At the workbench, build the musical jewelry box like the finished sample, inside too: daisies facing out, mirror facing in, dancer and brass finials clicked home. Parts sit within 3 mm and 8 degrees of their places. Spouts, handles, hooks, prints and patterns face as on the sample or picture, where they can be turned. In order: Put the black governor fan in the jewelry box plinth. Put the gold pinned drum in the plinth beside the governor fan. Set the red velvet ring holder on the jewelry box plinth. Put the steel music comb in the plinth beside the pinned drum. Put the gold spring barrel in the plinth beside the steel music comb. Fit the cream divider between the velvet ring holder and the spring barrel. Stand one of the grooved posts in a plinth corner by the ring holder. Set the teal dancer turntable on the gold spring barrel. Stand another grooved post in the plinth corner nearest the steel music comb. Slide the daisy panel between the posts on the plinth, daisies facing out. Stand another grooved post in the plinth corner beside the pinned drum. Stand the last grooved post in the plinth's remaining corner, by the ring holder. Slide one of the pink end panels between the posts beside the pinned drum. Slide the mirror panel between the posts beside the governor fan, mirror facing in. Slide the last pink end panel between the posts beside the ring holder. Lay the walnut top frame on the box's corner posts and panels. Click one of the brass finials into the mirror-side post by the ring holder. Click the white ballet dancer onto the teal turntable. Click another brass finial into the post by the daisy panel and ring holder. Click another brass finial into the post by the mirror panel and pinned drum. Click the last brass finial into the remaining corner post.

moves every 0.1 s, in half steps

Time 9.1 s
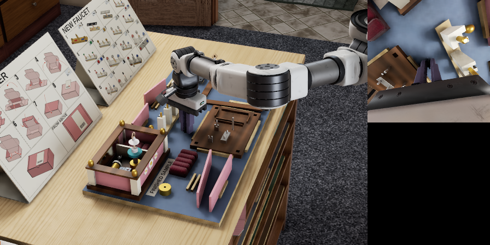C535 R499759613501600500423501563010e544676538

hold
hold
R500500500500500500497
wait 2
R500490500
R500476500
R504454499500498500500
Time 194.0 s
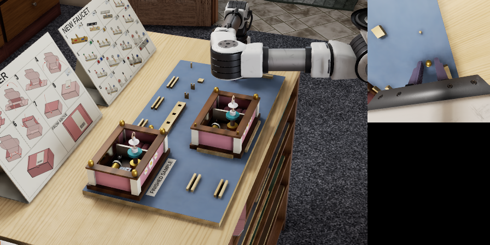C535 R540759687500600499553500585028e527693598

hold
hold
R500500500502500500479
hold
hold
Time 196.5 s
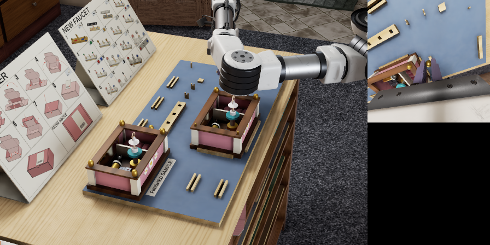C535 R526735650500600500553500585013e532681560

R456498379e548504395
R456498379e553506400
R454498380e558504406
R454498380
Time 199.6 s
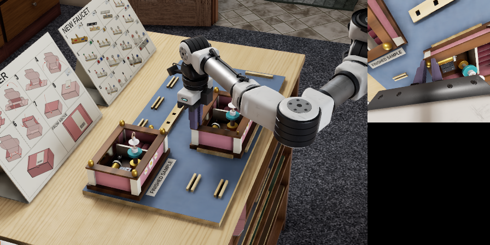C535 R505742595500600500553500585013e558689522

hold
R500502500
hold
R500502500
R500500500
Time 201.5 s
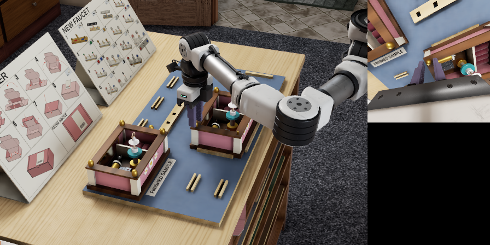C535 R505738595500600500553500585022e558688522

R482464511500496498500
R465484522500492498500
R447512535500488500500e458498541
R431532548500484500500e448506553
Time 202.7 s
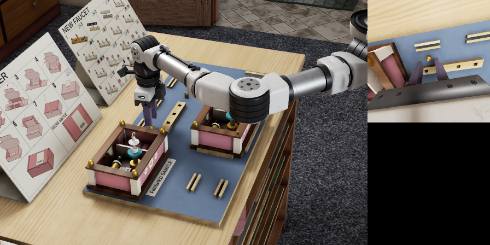C535 R473752616501600500530500596029e536693551

R496512503
R500506500
R500502500
hold
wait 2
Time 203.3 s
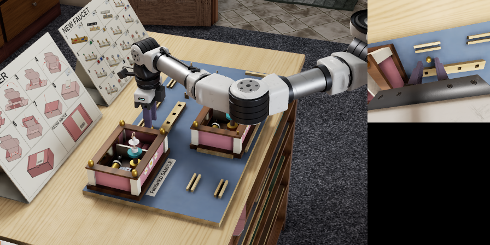C535 R473753617500600500530500595029e536694551

R500506500
R500514500
R500522500e498502502
R500526500
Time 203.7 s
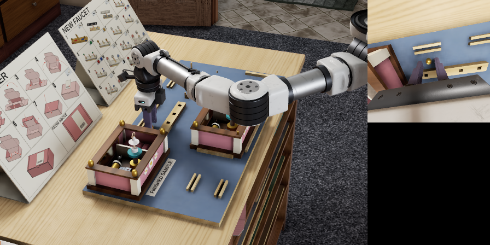C535 R473756617500600500530500595029e536695551

R500522500
R500516500
hold
hold
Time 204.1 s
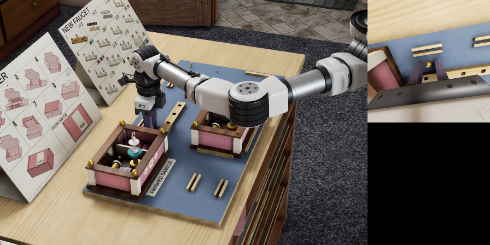C535 R473759617500600500530500595029e536696551

R500500500
R500500500500500500479
hold
hold
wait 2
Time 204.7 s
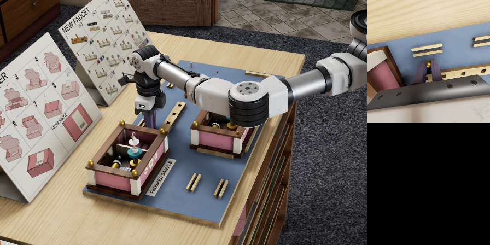C535 R473759617500600500530500595013e536696551

hold
R500500500500500500495
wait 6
R500490500
R500476500
R500450500
R504430497
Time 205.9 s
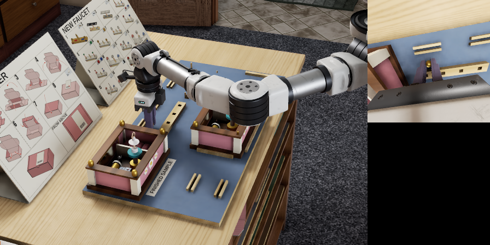C535 R473755617500600500530500595013e536694551

R517412491e506454485
R534406482
R562424468
R588454454e548478423
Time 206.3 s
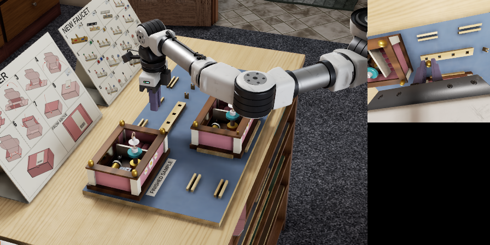C535 R477739614500600500530500595013e539686545

R603478445500498498500e561486413
R608490442
R610496442
R612496442e578502421
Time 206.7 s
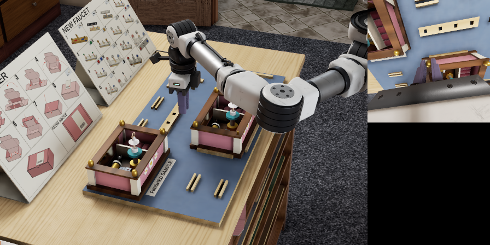C535 R500734602500600500529500596013e552685528

R612498442e583500426
R610498444e586504431
R605500447e588506439
R597500450
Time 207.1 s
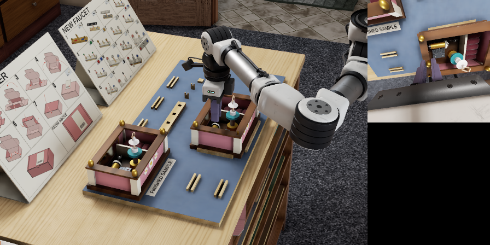C535 R522734591500600500529500596013e569686514

R577508459
R554514473
R528520485
R511518494
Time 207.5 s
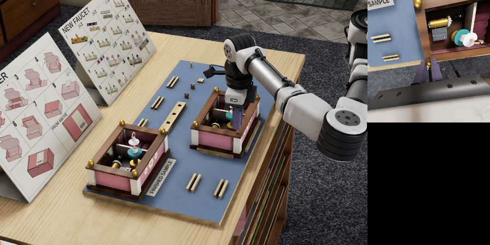C535 R533736585501600500529500596013e580688508

R502510500
hold
hold
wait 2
R500504500
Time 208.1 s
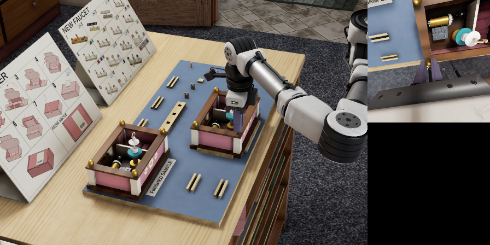C535 R534737584501600500529500596013e581689508

R500508500500500502500
R500512500
R500512498
R500512500
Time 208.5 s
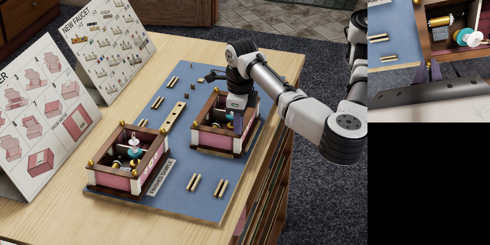C535 R534739584500600500529500596013e581690508

R500512500
R500512500
R500512500
R500512500
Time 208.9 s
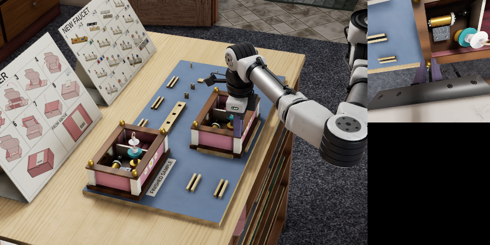C535 R534741584500600500529500596013e581692508

R500514500
R500518500
R500522500
R498502500
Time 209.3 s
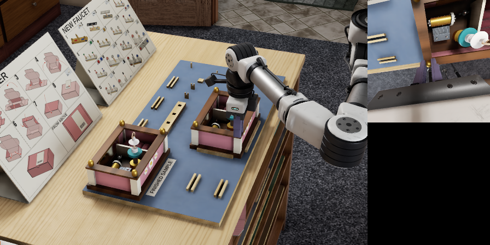C535 R534742584500600500529500596013e581692508

hold
hold
hold
hold
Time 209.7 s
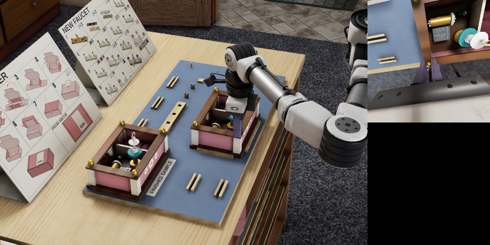C535 R533742584500600500529500596013e581692508

R500502500
R500500500
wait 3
R500500500500500500510
R500500500500500500508
hold
hold
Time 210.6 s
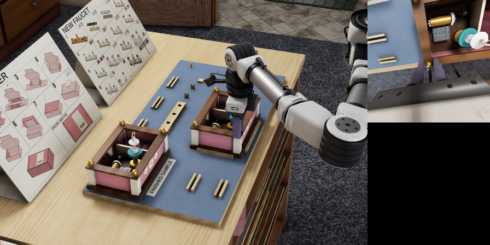C535 R534742584500600500529500596024e581692508

hold
R500494500
R500482500
R500458500
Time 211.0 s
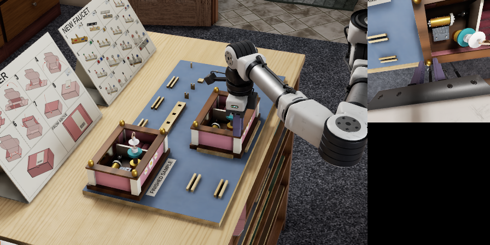C535 R534739584500600500529500596021e581691508

R500436500
R500414498498502500500e501420504
R500402500e505402505
R500406500e505418507
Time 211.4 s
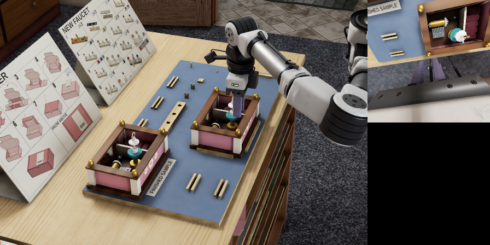C535 R533725584500600499530501595021e581678508

R500426500
R500456500
R500480500
hold
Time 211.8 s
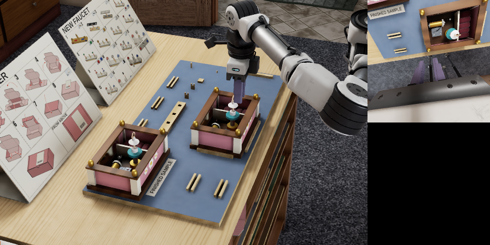C535 R534714584500600499530501595021e581672509

hold
hold
hold
R500500500
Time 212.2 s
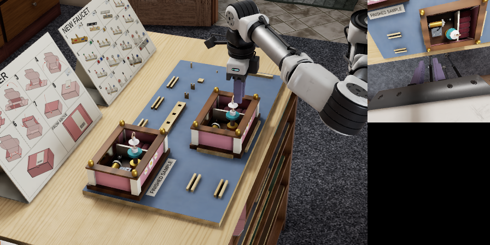C535 R534714584500600499530501595021e581672509

hold
hold
hold
hold
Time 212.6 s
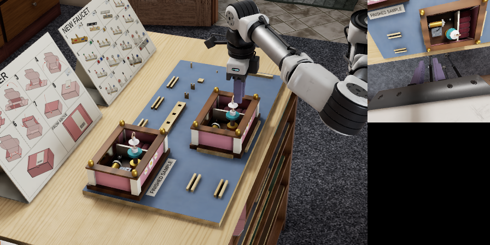C535 R534714584500600499530501595021e581672509

done
